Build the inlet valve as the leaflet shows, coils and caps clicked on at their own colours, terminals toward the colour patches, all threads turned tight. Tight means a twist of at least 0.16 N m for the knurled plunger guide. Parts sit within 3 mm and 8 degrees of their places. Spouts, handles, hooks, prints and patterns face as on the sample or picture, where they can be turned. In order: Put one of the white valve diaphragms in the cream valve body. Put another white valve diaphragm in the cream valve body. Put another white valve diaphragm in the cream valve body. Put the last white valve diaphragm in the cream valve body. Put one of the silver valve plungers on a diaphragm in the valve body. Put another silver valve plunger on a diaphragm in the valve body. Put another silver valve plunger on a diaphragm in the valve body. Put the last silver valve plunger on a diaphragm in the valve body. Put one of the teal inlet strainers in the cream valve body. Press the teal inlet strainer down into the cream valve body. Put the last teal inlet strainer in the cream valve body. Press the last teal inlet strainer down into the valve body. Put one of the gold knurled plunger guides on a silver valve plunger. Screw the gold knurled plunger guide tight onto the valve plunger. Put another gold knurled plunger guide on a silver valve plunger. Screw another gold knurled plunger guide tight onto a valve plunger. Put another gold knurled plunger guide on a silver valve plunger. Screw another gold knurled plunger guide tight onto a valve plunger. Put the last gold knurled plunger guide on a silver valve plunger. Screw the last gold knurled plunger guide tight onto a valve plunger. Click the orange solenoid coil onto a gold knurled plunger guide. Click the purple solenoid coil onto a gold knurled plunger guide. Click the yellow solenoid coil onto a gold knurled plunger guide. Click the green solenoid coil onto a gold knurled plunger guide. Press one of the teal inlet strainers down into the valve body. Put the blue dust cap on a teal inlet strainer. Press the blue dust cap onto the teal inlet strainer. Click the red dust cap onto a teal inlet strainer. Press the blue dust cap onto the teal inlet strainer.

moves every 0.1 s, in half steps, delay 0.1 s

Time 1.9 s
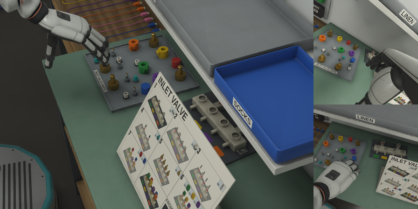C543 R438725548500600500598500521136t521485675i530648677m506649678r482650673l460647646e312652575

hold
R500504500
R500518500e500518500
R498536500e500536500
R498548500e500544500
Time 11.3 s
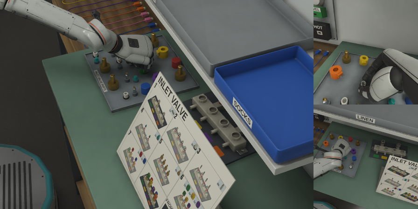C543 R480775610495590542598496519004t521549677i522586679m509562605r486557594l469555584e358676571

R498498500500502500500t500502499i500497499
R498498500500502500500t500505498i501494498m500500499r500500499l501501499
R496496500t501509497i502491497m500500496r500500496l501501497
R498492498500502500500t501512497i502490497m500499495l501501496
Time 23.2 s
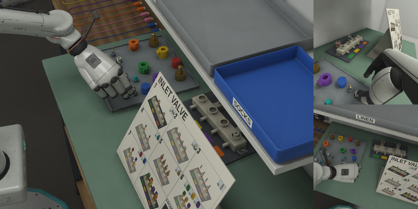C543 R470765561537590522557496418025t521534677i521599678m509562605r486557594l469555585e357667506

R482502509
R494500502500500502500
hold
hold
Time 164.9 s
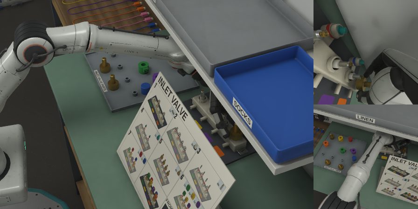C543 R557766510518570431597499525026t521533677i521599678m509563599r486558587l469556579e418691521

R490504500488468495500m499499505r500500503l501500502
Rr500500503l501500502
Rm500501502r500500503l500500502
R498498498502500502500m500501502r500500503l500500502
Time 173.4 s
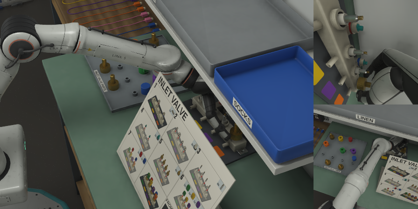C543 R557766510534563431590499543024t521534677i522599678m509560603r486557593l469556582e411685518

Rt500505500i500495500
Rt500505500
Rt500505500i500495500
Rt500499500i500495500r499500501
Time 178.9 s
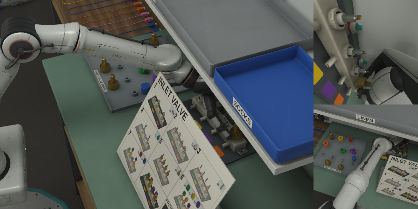C543 R556766510533564431590499543015t522540677i522592678m509562601r486557591l470556582e411685518

R498498500500498500500m500500496r500500496
Rm500500496r500501496l500501497
R502496500506510502500m500500496r500501496l500501497
R506494498512528503500m500500496r500501496l500501497
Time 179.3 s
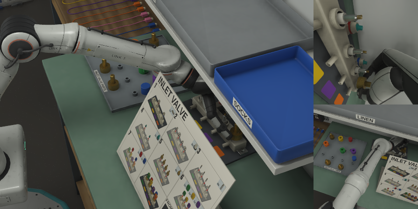C543 R556766510534564431590499544015t521540677i522591678m509562596r486557586l470557577e411685518

R510494498520546505500m500500496r499501496l500501497
R512492495526558505500
R510494496528562503500m500501497r499502498l500501498
R508494494528560499500
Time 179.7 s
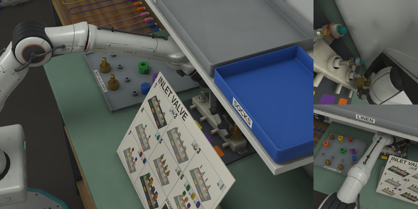C543 R557766510511575434599498514015t521540677i522590678m509562591r486558581l469559573e419692521

R508494494526558497500
R506494492524556495500m500501500r500502499
R504496492520550493500
R502496494516538493500
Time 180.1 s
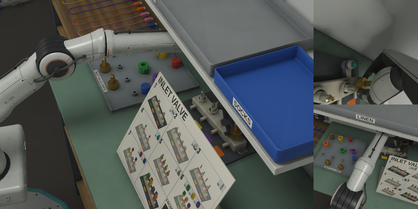C543 R557766510487587452595498470016t520540677i522590678m509564589r486560580l469559572e431707524

R500498496508520496500
R498498498502508500500t506520494
hold
hold
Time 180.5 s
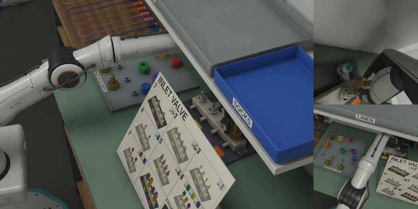C543 R557766510482591462588498453016t520540677i522590678m509564589r486561579l469559572e436716524

Rt503514497i501489497
R500498500498498500500t500503500i500497500
R498500502492484502500t499499500i500501500
R496500504484466505500t499499500i500501500
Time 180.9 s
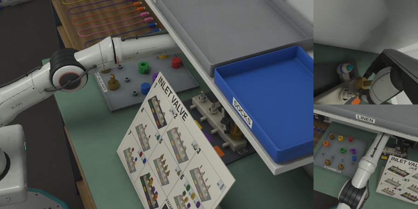C543 R558766509482590461588498453017t520539677i522591678m509564589r486561579l469559572e437717525

R494500506480452505500t500499500i501502500
R492502506476446505500t500498500i501502500
R490502504474444503500t500496500i500505500m500499504r500499502l500499502
R488502505474440499500t500497499i499506500m500498509r500496505l501496504
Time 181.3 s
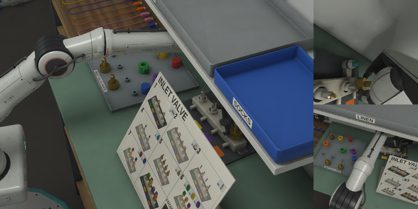C543 R557766510493582443599498485022t520536677i523594678m509564589r486561579l469559572e428702524

R486502503474438497500t501499500i499503500m500497511r500498508l501497507
R486504501476442495500t501501500m499500509r500499505l501499504
R488504499480450495500m499500503r500500503l501500503
R490504498488468497500m500500503r500500503l500500502
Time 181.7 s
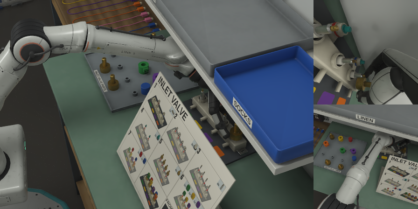C543 R557766510523568430596498529025t521533677i522599678m509561601r486558587l469556578e415688520

R494502500m500500503r500500503l500500502
Rr500500503l500500502
R498498498502500500500m500501502r500500503l501500502
Rr500500503l501500502
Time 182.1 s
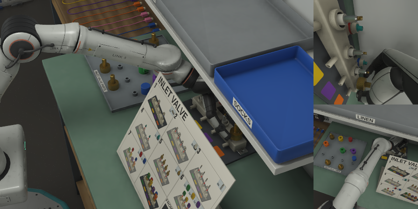C543 R557766511534564431590499543024t521534677i522599678m509561604r486558591l469556581e411685518

Rt501501500l501500503
Rt501506500i500495500
Rt500506500
Rt500505500i500495500
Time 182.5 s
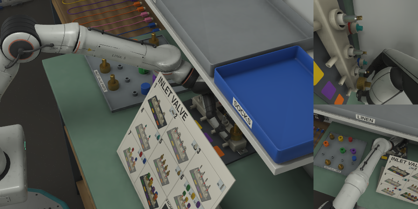C543 R557766510534564431590499543022t522536677i522597678m509562605r486558593l470556584e411685518

Rt500500499i500495500
Ri500495500
Rt500506499i500496499
Rt501514498i501490497m500500496r500500497l500500497
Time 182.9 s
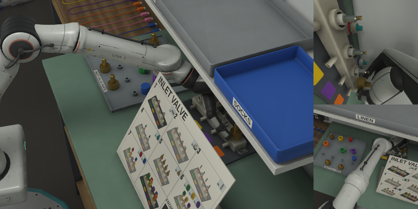C543 R557766510534564431590499543018t522538676i522592679m509562605r486558593l470556585e411685518

Rt501520496i502484495r500500496l501500496
Rt501520495i502483495m500500495r500500496
R498498498500498500500t501520495i502482495m500500495r500500496l501501496
Rr500500496
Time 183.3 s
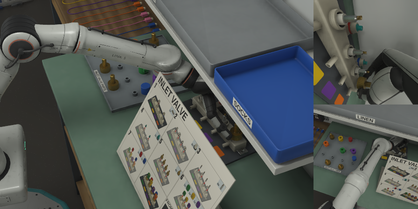C543 R556766510534564431590499543015t521540677i521591678m509562600r486557589l470556581e411685518

R500498498500498500500m500500496r499501496l501501497
R502496498504508502500m500500496r499501496l500501497
R506494498512526503500
R510494496520544505500m500500496r500501496l500501497
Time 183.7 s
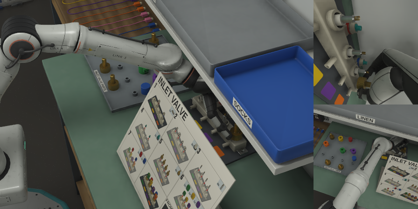C543 R557766510530566431592499539015t521540677i521591678m510563595r486558584l470557576e412685518

R512492495526558505500
R512492493528564503500m500501496r500501497l500501498
R510494492526562499500i503483495r500502498l500501498
R506494492526558495500
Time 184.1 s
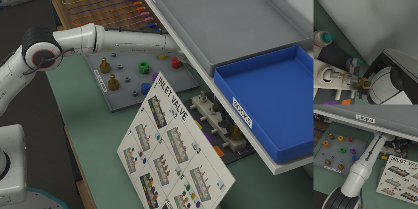C543 R557766510499580440600498497016t520540677i521590678m510563590r486559580l469559573e423696522

R506494492524556493500
R504496492520550493500
R502496492514538493500t504521494r499501500
R500498496508520496500
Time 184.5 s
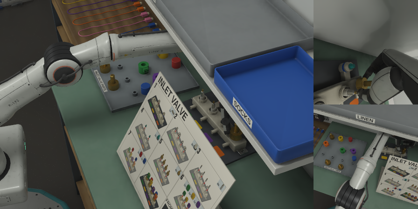C543 R557766510483589458591497458016t520540677i522590678m510564589r486560579l469559572e434711524

R498498498
hold
hold
R498498498500502500500t503514497i501489497
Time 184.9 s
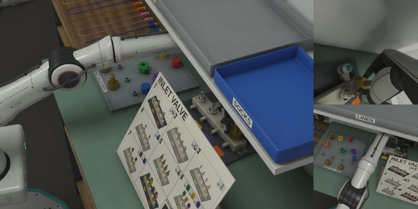C543 R557766510482590461588497453016t520540677i522590678m510564589r485561580l469559572e436715524

R498498500498500500500t500503499i500497499
R498500502492484504500t500499500i500501500
R496500504486466507500t500499500i500501500
R494500504480454505500t500499500i500502500
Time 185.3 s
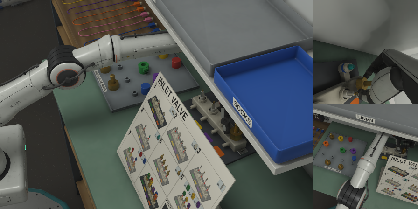C543 R558766510483588456592498461018t520538677i522592678m510564589r485561580l469559572e435714525

R492502504476446505500t499498500i500502500
R490502504476444503500t500496500i501506500m500500503r500499502l500499502
R490502504474440499500t500496499i500505500m499499508r500500505l501496504
R486502505472438497500t501498500m499499508r500498505l501497507
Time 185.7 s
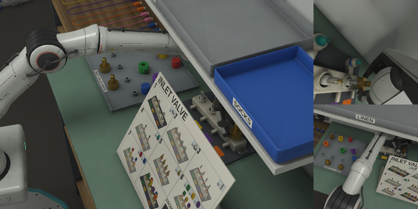C543 R557766510506575434600498507025t520533677i522598678m509563593r486560582l469557574e422695522

R486504503476442495500t501500500m500500509r500497509l501499504
R488504499482452493500t501501500m500500503r500498507l501500503
R490504498490468496500m500500503r500499507l501500502
R494502500496486498500m500500503r500500503l501500502
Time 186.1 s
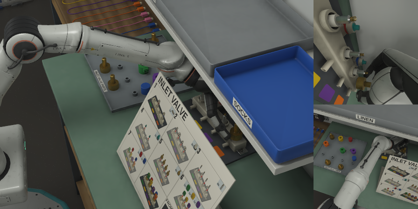C543 R557766510532564430592499540026t521534677i522599678m509562600r486558591l469556579e413687519

Rr500500502l500500502
Rm500500503l500500502
Rm500500503l501500504
Rt500505500i499495500l501500503
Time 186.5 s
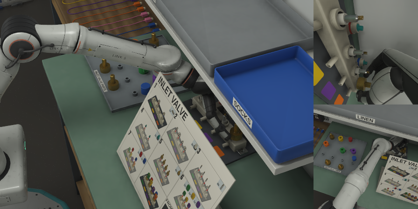C543 R557766510534563431590499543025t521534677i522599678m509562604r486557594l469556582e412685518

hold
Rt500505500i500495500
Rt500499500i500494500
Ri500494500
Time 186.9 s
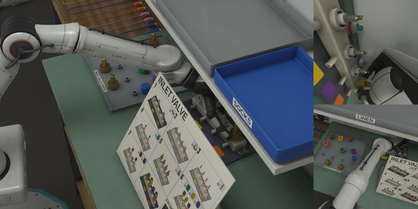C543 R557766510534563431590499543019t521538677i521594678m509562605r486557594l470556584e412685518

Ri501494500
Rt500506499i501495498m499500499
Rt501514497i502489496m500500496r500500496l500500497
Rt501520495i502482494m500499495l501500496
Rm500500495r500500496l501501496
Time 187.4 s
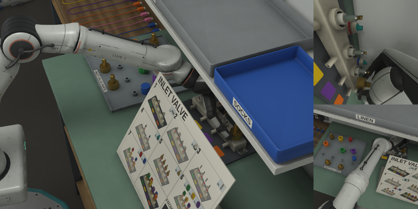C543 R557766510534564431590499543017t521538676i522590678m509562604r486557593l470556584e412685518

Ri503482495m500500495r500500496l501501496
R496498500500498500500m500500496r500500496
Rm500500496r500501496l501501497
R496498498500498500500m500500496r500501496l500501497
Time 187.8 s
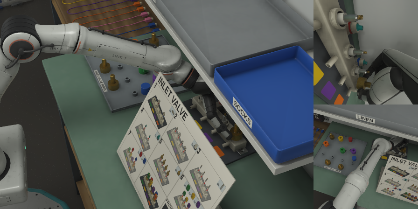C543 R557766510534563431590499543016t521539676i522590678m509562597r486557587l470557578e411685518

R500496498506508502500m500500496r500501496l500501497
R504494498512526505500m500500496r500501496l500501497
R508494498520544507500m500501496l500501497
R510492498526558505500r499502498l500501498
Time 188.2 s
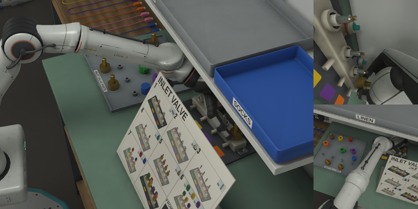C543 R557766510527567431593498536015t521540676i522590678m509562592r486558582l469558574e413687519

R510492496528562503500
R508494494526562499500
R506494494524558497500t502518496m500501499r500502499
R504494492524554495500
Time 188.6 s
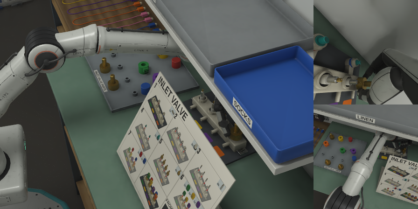C543 R557766510494583444599497485016t520539676i522590678m509563590r486560580l469559572e429703524

R502496492520550493500
R502496494514538493500
R500498496506520496500
R498498498t505518495
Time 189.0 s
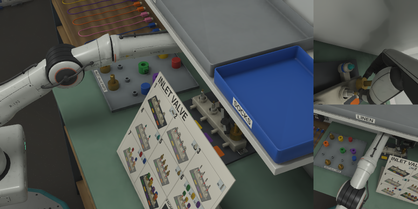C543 R558766510483590460589497455016t519539676i522590678m509564589r486561579l469559572e436714524

hold
R498498500500500500500
hold
hold
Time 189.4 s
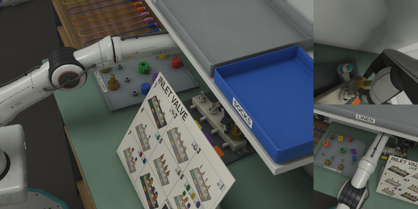C543 R557766509482590461588497453016t520539676i522590678m509564589r486561579l469559572e436716524

R498498500500502500500t503512498i501489497
R498498500498500500500t501503499i500497499
R498498502492484504500t500499500i500501500
R496500504486464507500t500499500i500501500
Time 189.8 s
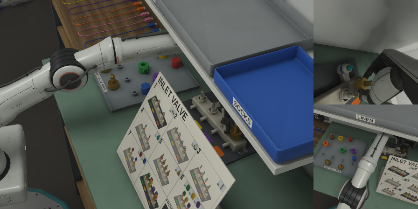C543 R558766510482590461588497453017t520539677i522591678m509564589r486561579l469559572e437717525

R494500506480452505500t500499500i501501500
R492500506476446503500t500498500i501502500
R490502504476444503500t500496500i500506500m500499504r500499502l500499502
R488502503474442501500t500496500i499506500m500499508r500500505l501496504
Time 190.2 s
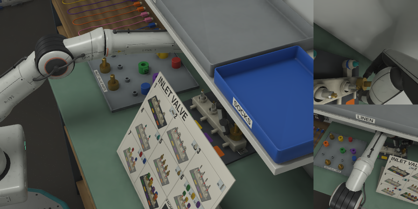C543 R557766510493582443599498485022t521536677i523594678m509564589r486561579l469559572e428702524

R488502503472438497500t501498500i499504500m500499508r500498505l501497507
R486502503476440495500t501501500m499500509r500495506l501499504
R486504499480450493500m499499507r500496506l501500503
R490502496488468495500m500498505r500498505l501500502
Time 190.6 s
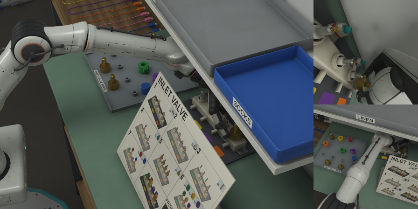C543 R557766510522568430596499529027t521533677i522599678m509563599r486558586l469556578e415689520

R494502498498486498500i500499500m500500503l500500502
Rm500500503r500500503l500500502
Rm500501502l500500502
Ri499498500r500501503l501500504
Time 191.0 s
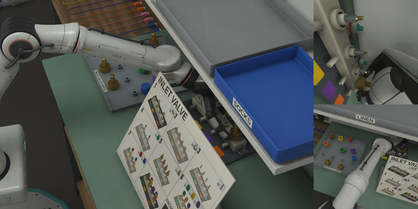C543 R556766510534564431590499543025t521534677i522599678m509561605r486556592l469556581e411685518

Rt500505500i499494500
Ri500494500
Rt500505500i500493500
Rt500499500i501493500
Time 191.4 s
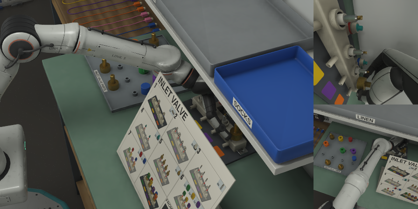C543 R556766510534564431590498543019t521538677i521595679m509562605r486557594l470556585e411685518

Rt500501500i500497500
Rt500508498i501492497m500500498r500500498l500500498
Rt501516496i502485495m500499495r500500496l500500496
Rt502520495i503481494r500500496l501500496
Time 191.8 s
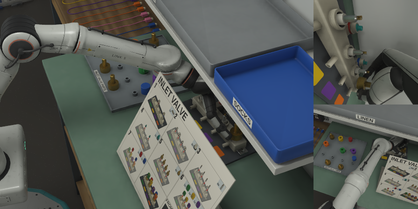C543 R557766510534564431590498543016t521539676i522591678m509562604r486557593l470556584e411685518

Rm500500495r500500496l501501496
R498498500500498500500m500500495r500500496l501501496
Rm500500496r500500496
R498498500500498500500m500500496r499501496l500501497
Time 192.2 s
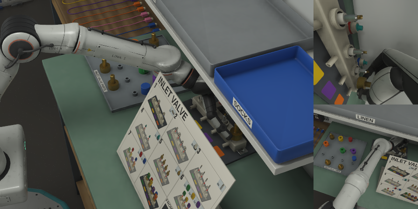C543 R557766510534564431590499543015t522540676i522591678m509562597r486557587l470557578e411685518

R500496498504508502500m500500496r499501496l500501497
R504494498512526503500m500500496r500501496l500501497
R508494498518544505500m500501496r500501496l500501497
R510492496524556505500
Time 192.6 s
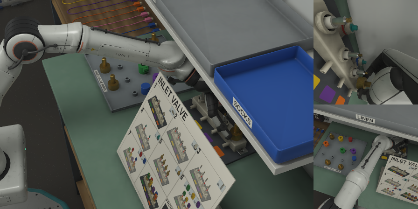C543 R557766510524569432595498531015t522540676i522591678m509562592r486558582l469558574e413687519

R510492496528564503500m500502498r499502498l500501498
R510494494528562499500
R508494494526558497500
R504494492524554495500m500500499r500502499
